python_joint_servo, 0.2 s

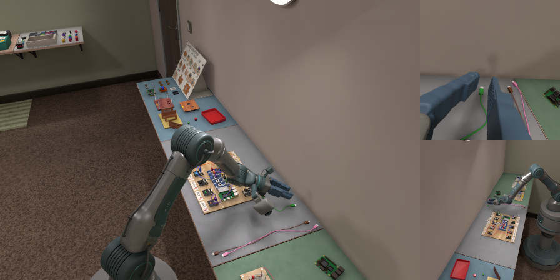R joints -6 43 104 -107 48 -40, 729 -106 76, 62 -65 -44, -69 -72 7, 22. Torso joints 81. Base. Camera -148 -598 1063, 54 61 -58, 73 -68 -3
arm.servo_j([-0.100, 0.747, 1.809, -1.873, 0.832, -0.706])
arm.gripper.move(0.022)
torso.move(0.081)
base.move(0.000, 0.000, 0.000)

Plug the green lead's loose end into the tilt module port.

arm.servo_j([-0.069, 0.802, 1.812, -2.024, 0.840, -0.690])
